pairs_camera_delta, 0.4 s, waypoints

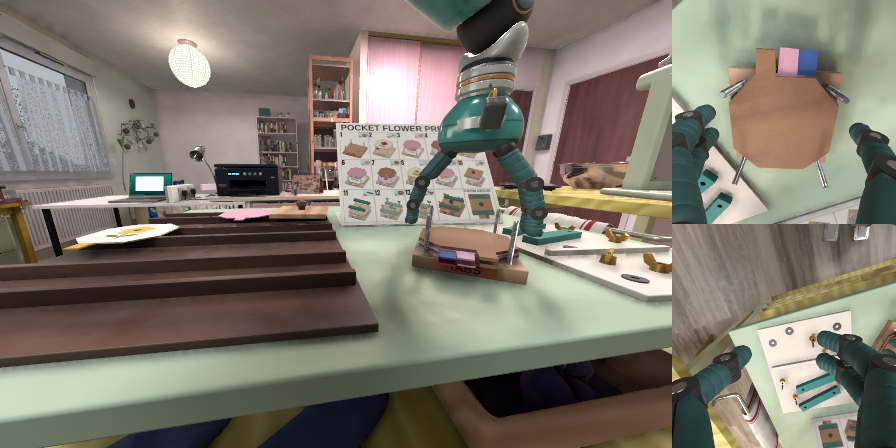R 447 -110 158, 0 97 23, -100 -2 8, 60, tips 0 -39 145, 12 38 146, -12 38 146. L 178 -8 306, 0 97 22, -91 -9 41, 124, tips 0 71 145, 12 -70 147, -12 -70 146. Base. Camera 925, 0 -97 -23

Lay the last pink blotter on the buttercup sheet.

R: position x=+0 y=+0 z=+0 grip=+1 thumb thumb_x=+0 thumb_y=+0 thumb_z=+0 index index_x=+0 index_y=+0 index_z=+0 middle middle_x=+0 middle_y=+0 middle_z=+0 | L: position x=-62 y=-38 z=-1 rotation rx=+0.1 ry=+16.5 rz=+4.1 grip=-1 thumb thumb_x=+0 thumb_y=+0 thumb_z=+0 index index_x=+0 index_y=+0 index_z=+0 middle middle_x=+0 middle_y=+1 middle_z=+0 | base forward=+0 left=+0 turn_left=+0.0
